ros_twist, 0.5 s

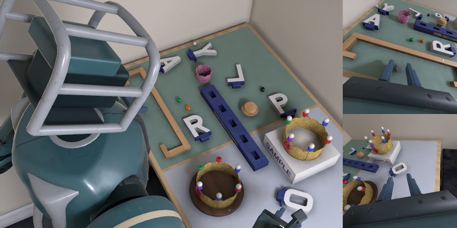R 438 -219 142, 71 38 -59, 46 -89 -1, 36. L 271 355 27, 79 7 -61, 9 -100 0, 33. Base. Camera -2 -488 1145, 25 55 -80, 90 -43 -1

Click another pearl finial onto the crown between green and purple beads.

right_twist: {linear: {x: 0.000, y: 0.000, z: 0.000}, angular: {x: 0.00, y: 0.00, z: 0.00}}
right_gripper: {position: 0.036}
left_twist: {linear: {x: -0.001, y: 0.000, z: -0.016}, angular: {x: -0.01, y: 0.00, z: 0.00}}
left_gripper: {position: 0.033}
cmd_vel: {linear: {x: 0.000, y: 0.000}, angular: {z: 0.000}}
